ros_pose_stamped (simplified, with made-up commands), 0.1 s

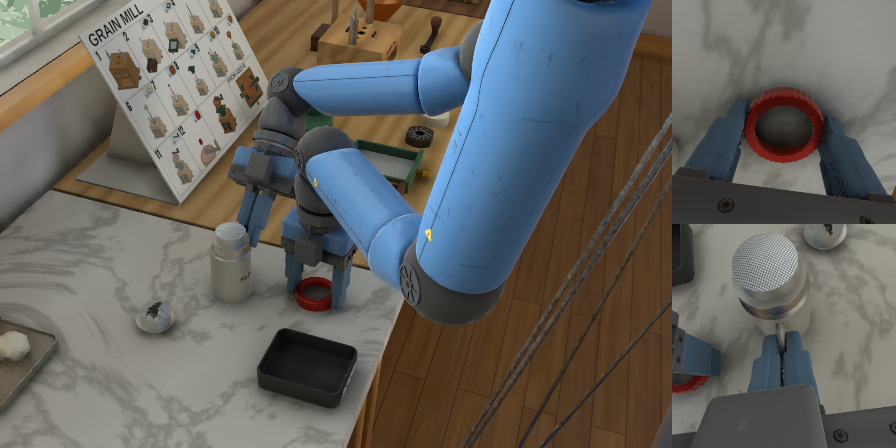R 531 26 62, -20 68 -71, 96 28 0, 6. L 414 10 15, 0 0 -100, -98 -19 0, 59. Base. Camera -93 748 783, 44 -68 -59, -81 -59 7
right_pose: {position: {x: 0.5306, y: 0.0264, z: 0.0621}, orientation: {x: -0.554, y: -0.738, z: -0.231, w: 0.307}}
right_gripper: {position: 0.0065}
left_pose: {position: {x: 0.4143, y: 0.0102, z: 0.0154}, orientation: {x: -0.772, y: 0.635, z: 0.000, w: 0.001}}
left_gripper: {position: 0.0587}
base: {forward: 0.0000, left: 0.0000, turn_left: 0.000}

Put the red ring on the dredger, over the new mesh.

right_pose: {position: {x: 0.5307, y: 0.0264, z: 0.0622}, orientation: {x: -0.555, y: -0.738, z: -0.231, w: 0.306}}
right_gripper: {position: 0.0000}
left_pose: {position: {x: 0.4145, y: 0.0102, z: 0.0321}, orientation: {x: -0.773, y: 0.635, z: -0.001, w: 0.001}}
left_gripper: {position: 0.0452}
base: {forward: -0.0001, left: -0.0001, turn_left: 0.000}
